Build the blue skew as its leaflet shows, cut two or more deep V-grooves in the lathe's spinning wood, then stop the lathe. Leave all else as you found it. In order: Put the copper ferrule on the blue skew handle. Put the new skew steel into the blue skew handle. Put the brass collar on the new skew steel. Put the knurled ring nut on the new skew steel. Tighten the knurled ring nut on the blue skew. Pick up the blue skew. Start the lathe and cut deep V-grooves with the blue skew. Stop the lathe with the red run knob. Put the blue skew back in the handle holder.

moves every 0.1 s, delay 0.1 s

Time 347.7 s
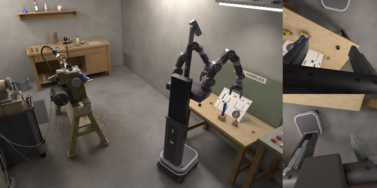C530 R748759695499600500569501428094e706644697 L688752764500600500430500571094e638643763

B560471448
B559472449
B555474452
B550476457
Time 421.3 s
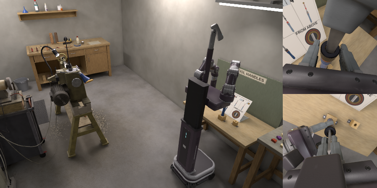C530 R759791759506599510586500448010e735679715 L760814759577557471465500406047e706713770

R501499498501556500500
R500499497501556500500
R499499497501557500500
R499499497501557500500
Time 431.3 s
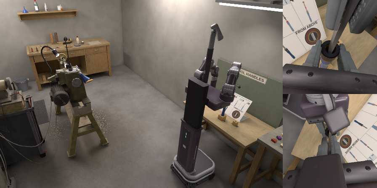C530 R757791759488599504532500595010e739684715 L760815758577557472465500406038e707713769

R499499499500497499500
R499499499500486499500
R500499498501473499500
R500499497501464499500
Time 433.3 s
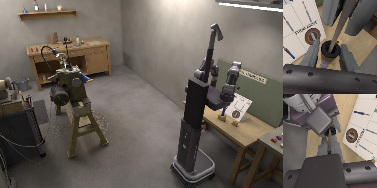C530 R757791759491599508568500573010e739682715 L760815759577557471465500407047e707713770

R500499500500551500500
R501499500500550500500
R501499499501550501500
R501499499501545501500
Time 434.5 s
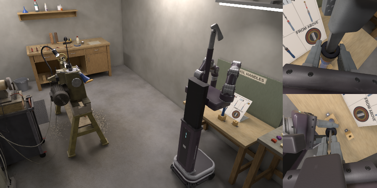C530 R758791760497599513600502508010e738680714 L760815759577557473467500406039e707713769

hold
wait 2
L499500499501503500527
hold
hold
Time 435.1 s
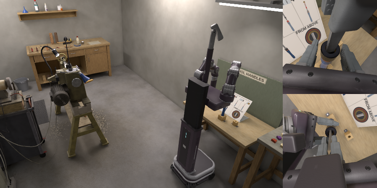C530 R758791759498599513599501510010e738680714 L760815759577557472466500406065e707713769

hold
L499499498500500500500
hold
R499499499500490499500 L496498500
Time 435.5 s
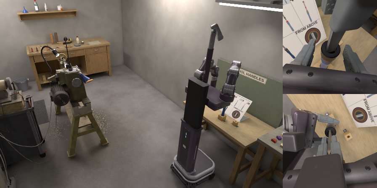C530 R758791759498599512599501511010e737680714 L760815759577557471465500406066e707713770

R499499498500474499500 L490497503
R498499498500460499500 L482494507e486495507
R498499498499451499500 L473490512500498500500e475492507
R498499497499447499500e503505502 L472484520500495500500e472486509
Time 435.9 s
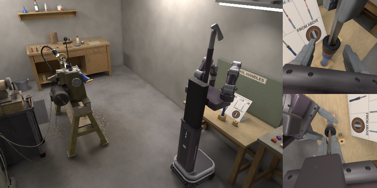C530 R758791759493599511586500551010e738681714 L755813761577557472465500406066e704712771

R498499496500446499500 L477477527500490499500
R499499496500445499500 L484471532500486499500
R499499496500445499500 L490467536500483500500
R500499497500445498500 L493464539500481500500
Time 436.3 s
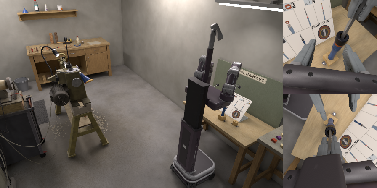C530 R757791758487599503522500598010e740684715 L745803773581557484481500402066e693704775

R500499497500446498500 L493463540500480499500
R501499497501448499500 L493463539500480499500
R501499497501452499500 L494464538500481499500
R500499497501466499500 L495470532500484499500
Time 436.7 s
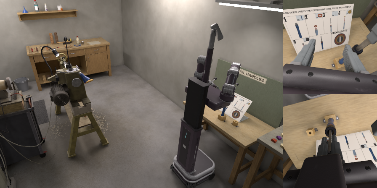C530 R757791757489599493447500585010e739686717 L742788790582556508509500400066e686690773

R500499499500484499500 L496478522500488499500
R500499499500496500532 L498487512500493500500
L499494504500497500500
Re500501500 L500498500e503497504
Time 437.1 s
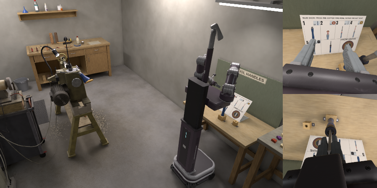C530 R757791757491599491430500571028e738687718 L741781799581556519524500403066e682682771

hold
hold
hold
hold
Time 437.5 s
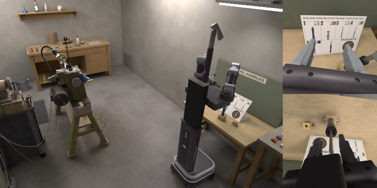C530 R757791757491599491430500571042e738687718 L741781799581556520524500403066e683682772

hold
B496498500
B485493500
B472487500
R496497494501500499500 B465484500
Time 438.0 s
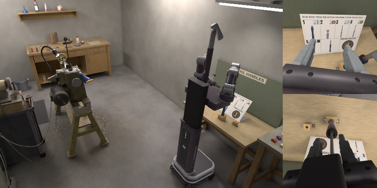C530 R756792755491599491430500571042e736686716 L739781797580556519524499403066e681682770

B468485500
B480491500
R504502504
hold
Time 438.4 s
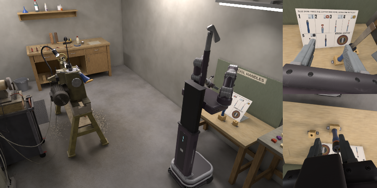C530 R745790741492599493430500571042e728686705 L729779783581555520524501403066e673682759

hold
hold
hold
hold
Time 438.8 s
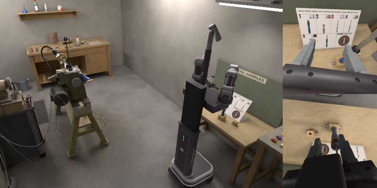C530 R749792746491599491430500571042e728687705 L732781787581556519524499403066e674682759

hold
hold
hold
hold
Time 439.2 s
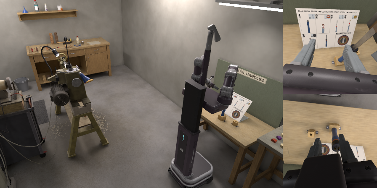C530 R747791744492599492430500571042e728687705 L731781786581556520524500403066e673682759

R500500498501506499500
R499500497503514497500
R499501497505525494500
R500502498506534493500
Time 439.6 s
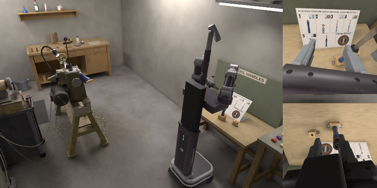C530 R748792744494600495441500580042e728686704 L731781786581556520524500403066e673682759

R501504498507540494500
R501505497507544496500
R500506497507545498500
R500506496507545500515
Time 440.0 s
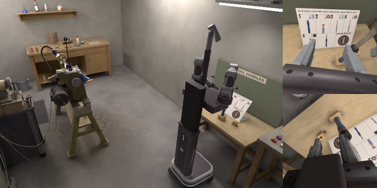C530 R748794744502600506497494600042e726683702 L731781786581556520524500403066e673682759

R500507496508546502500
R500508496508542503500
R500504498506527501500
hold
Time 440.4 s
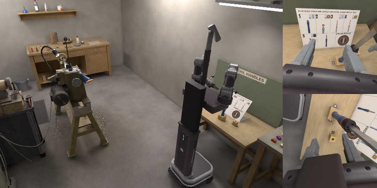C530 R748798743506599514556485582057e726683701 L731781786581556520524500403066e673682759

R500499499500501500500
hold
hold
R499499498500500500513
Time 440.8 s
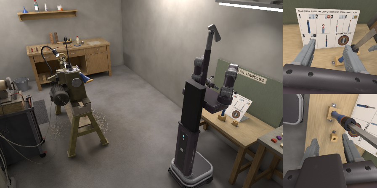C530 R749798743507599514559484580057e726683701 L731781786581556520524500403066e673682759

R499502498503513501500
R500506497508531503500
R500509497511541505500
R500510496512543506500
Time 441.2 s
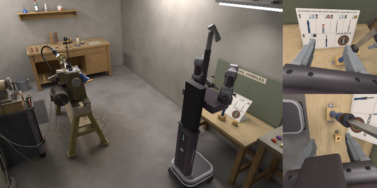C530 R749800742509598519579482558070e726684700 L731781786581556520524500403066e673682759

R500511497514544507500
R501511497515544507500
R500511497515541508500
R500511497516538509500
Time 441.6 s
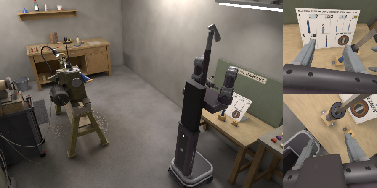C530 R749805742516594530599485494070e724688697 L731781786581556520524500403066e673682759

R500509498514528506500
R500507498510515502500
R502506498507508499500
R500505500506505500500
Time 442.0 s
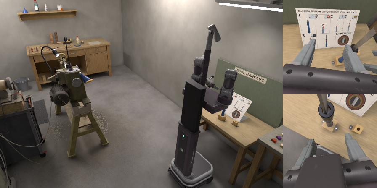C530 R750809742522589540591496458070e718699685 L731781786581556520524500403066e673682759

R498505501507504500500e501503502
R499507501511504498500e504503506 Le502499503
R499509504516502496500
R500514504517500494500
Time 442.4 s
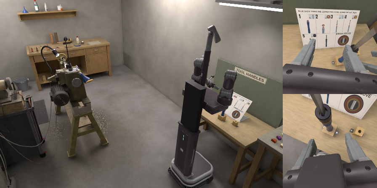C530 R750811743527583549588499452070e718702684 L731780786581556520524500403066e673682759

R502514504517500491500
R502513503517500490500
R502512502516500490500
R502512502516500491500
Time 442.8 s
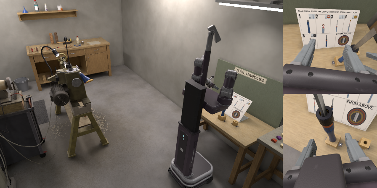C530 R751817745536565567588500452070e718713686 L731781786581556520524500403066e674682759

R502512502517500491500
R502512501517500491500
R501512500516501491500
R501509500513501492500
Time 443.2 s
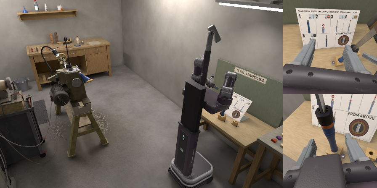C530 R752823747543542580588501452070e719729685 L731781786581556520524500403066e674682759

R501506499509500494500
R500503498505500496500
R499499499500500500500
hold
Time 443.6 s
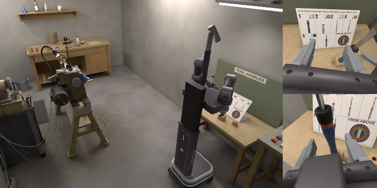C530 R753824748545532583588500452070e718739685 L731781786581556520524500403066e674682759

hold
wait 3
R500499498 L499500499
Re500500500 L499503499e500504500
R500498499e499500499 L500507498e500509499
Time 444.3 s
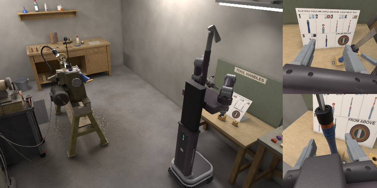C530 R753824748545532583588500452070e718739685 L731781786581556520524500403066e674682759

Re499500499 L500511498e500513499
Re499500500 L499514499e501515502
Re500500500 L499512499e501512502
L499506499e499507499
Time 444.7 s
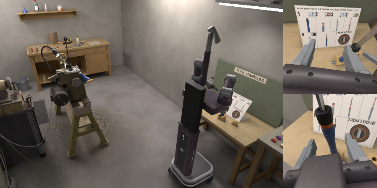C530 R753824748545532583588500452070e718739684 L731786786581556519524500403066e674687760

L499503498e499504498
L499501498e500503499
L500501498e500502500
L500500499
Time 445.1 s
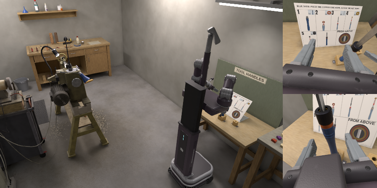C530 R753824748545532583588500452070e718739684 L731788786581556520524500403066e674689759

hold
hold
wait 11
Re503499505
Re505498509
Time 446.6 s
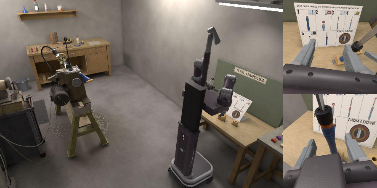C530 R753824748545532583588500452070e718739684 L731788786581556520524500403066e674690759

hold
R501500502503500498500e503506507
R502501505506500496500
R503504508510500495500
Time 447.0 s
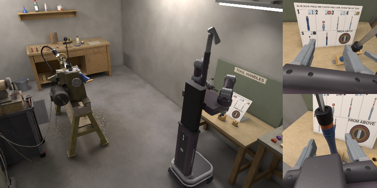C530 R753824748546530584588500452070e720739687 L731788786581556520524500403066e674690759

R505504512513500493500
R507504515513500493500
R509502517512500494500
R511501519509500495500
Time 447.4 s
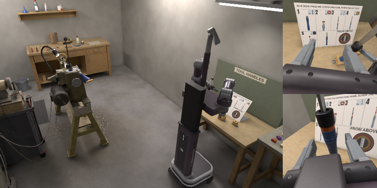C530 R756826754548512587588500452070e719753688 L731788786581556520524500403066e673690759

R511500519506500496500
R508499514504500498500
R504499508
hold
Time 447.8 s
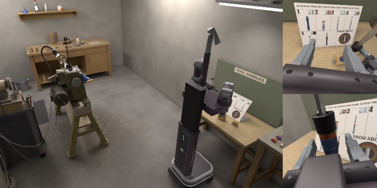C530 R760827762548500588588500452070e720763688 L731788786581556520524500403066e673690759

R501499500
hold
R500499499
R499499499500500500460
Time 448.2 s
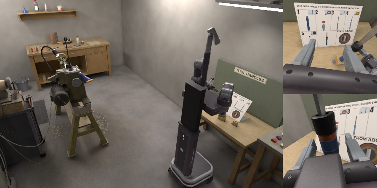C530 R760827763548500588588500452070e720763689 L731788786581556520524500403066e673690759

R499499499500500500460
R500499499500500500460
R500499499500500500465
hold
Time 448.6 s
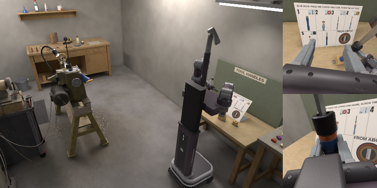C530 R760827763548500588588500452035e720763689 L731788786581556520524500403066e673690759

hold
hold
R500496498e504494505
R500492498e504490507
R500482499
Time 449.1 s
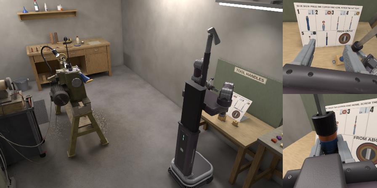C530 R760826763548500588588500452035e720763690 L731788786581556520524500403066e673690759

R499472499
R500463498
R501456496499501500500
R504455491496502502500
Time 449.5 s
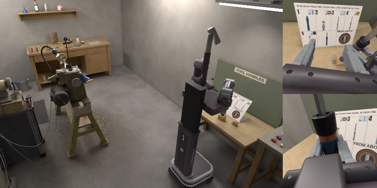C530 R760814762548501588588500452035e722751692 L731788786581556520524500403066e674690759

R507458483493503504500
R510463474491505506500
R512467467488506507500
R514470463487507508500
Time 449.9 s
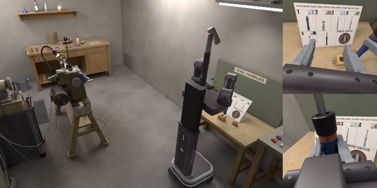C530 R763799754552517584585500447035e723726690 L731788786581556519524500403066e674690759

R514472462487508509500
R513473463487508510500
R513474463487508510500
R513476463487508510500
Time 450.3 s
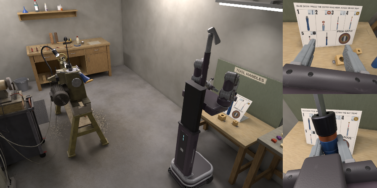C530 R769788738556541572579500439035e723701680 L731788786581556519524500403066e674690759

R512479463488509510500
R512480463488509511500
R511482463489509511500
R511483463489509511500
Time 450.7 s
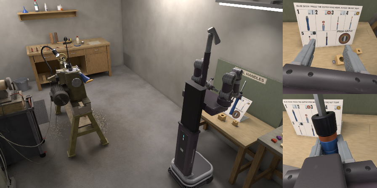C530 R774780722555563555571501429035e721682671 L731788786581556519524500403066e674690759

R510484463489509511500
R510485463490510512500
R510486463490510512500
R509487464491510512500
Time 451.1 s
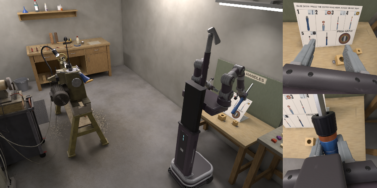C530 R778774707548580537560501420035e720671663 L731788786581556520524500403066e674690759

R509489466492509512500
R508491471493508510500
R506493479496505506500
R504495487498503503500
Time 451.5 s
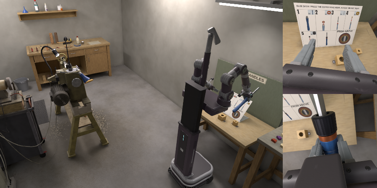C530 R781771694537590522550500414035e720666659 L731788786581556520524500403066e674690759

hold
hold
hold
R499497499 L499498499
R499492499e499493500 L499493499e500494500
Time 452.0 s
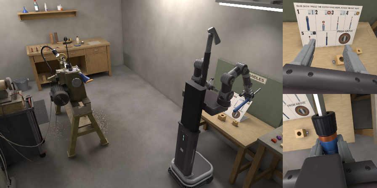C530 R782770692535591520549500413035e721665659 L731788786581556520524500403066e674690759

R499484499e499485500 L499485499e500486500
R499476500e498479500 L499478500e500479500
R498472499e497476499 L499474499e499476499
R498472499e497475499 L499473499e499474499
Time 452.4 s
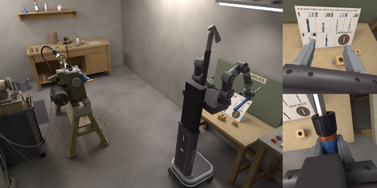C530 R782765692535591520549500413035e721660658 L732783786581556520524500403066e673684759

R499475499e500477500 L499475499e500476500
R499481500e503480502 L499482500e502482502
R499490500e503489502 L499491500e502491502
hold
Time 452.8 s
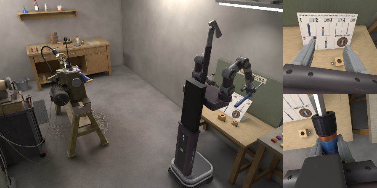C530 R782755692535591520549500413035e721650659 L731773786581556520524500403066e673674759

R499498499500500499500
hold
hold
hold
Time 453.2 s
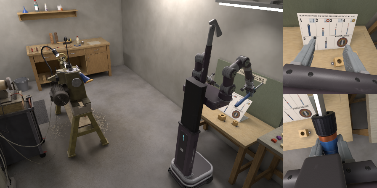C530 R782754693536591520549500413035e721649659 L731773786581556520524500403066e674674759

B499504504
B496513512
B492525523
B487536533
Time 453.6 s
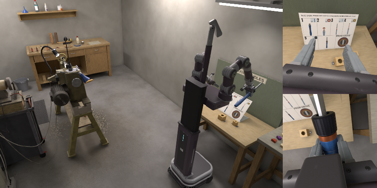C530 R781755695535591521550500414035e720649661 L729772787580556521525500403066e671674761

B484545542
B481552548
B479557553
B477561557
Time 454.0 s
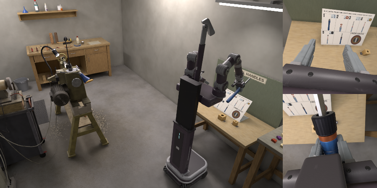C530 R762754722533591524560500420035e706649681 L700772808577556530536500407066e646674774

B477563559
B477562558
B478559556
B479555552
